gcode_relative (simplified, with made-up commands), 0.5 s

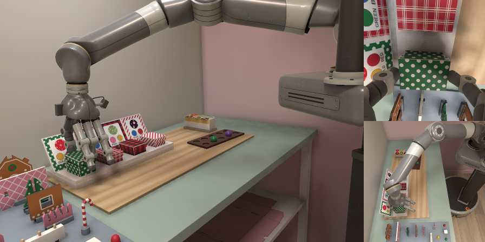R 371 684 93, 1 9 -100, -85 -52 -6, 76, tips 0 -52 176, 30 106 171, 0 48 178, -30 106 171. Base. Camera -497 637 371, 93 -29 -24, -31 -95 -5

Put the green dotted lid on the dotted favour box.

G91 G1 X1.4 Y4.0 Z-8.5 A-3.3 B0.7 C0.0 S61.4
